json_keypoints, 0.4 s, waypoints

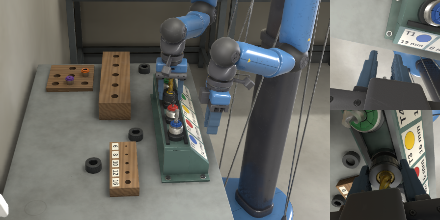R 356 13 155, 0 0 -100, -86 51 0, 49. L 378 268 197, 10 2 -99, -39 -92 -6, 26. Base. Camera 1051 1127 947, -44 -72 -54, -87 50 4
{"right": {"points": [356.5, 12.2, 274.9, 385.9, -5.3, 154.8, 326.6, 30.4, 155.0]}, "left": {"points": [365.4, 266.3, 316.1, 368.6, 247.0, 195.5, 386.7, 289.5, 198.0]}, "base": [0.0, 0.0, 0.000]}

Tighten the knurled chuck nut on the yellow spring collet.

{"right": {"points": [355.5, 11.9, 274.2, 396.7, 1.6, 154.4, 315.0, 22.2, 154.1]}, "left": {"points": [365.0, 265.9, 316.3, 368.3, 246.7, 195.7, 386.3, 289.2, 198.3]}, "base": [0.1, -0.1, 0.000]}
